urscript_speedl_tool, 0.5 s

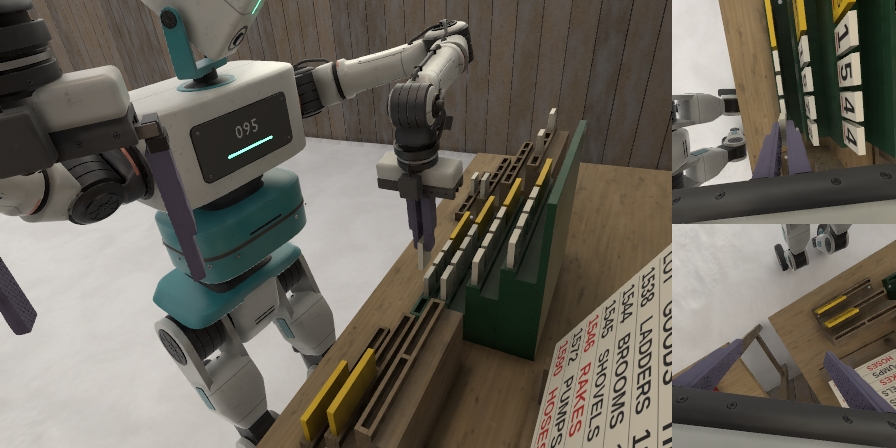R -217 211 287, 0 100 0, 94 0 33, 128. L 101 455 659, 5 99 10, 85 1 -52, 9. Base. Camera 612, -7 52 85, 99 13 0

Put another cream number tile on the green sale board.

speedl(in_tool([0.000, 0.000, 0.000, 0.00, 0.00, 0.00]), a=5) # right
rq_move(0) # right
speedl(in_tool([-0.055, 0.000, 0.126, 0.00, 0.00, 0.00]), a=5) # left
rq_move(255) # left
set_base([0.000, 0.000, 0.000])
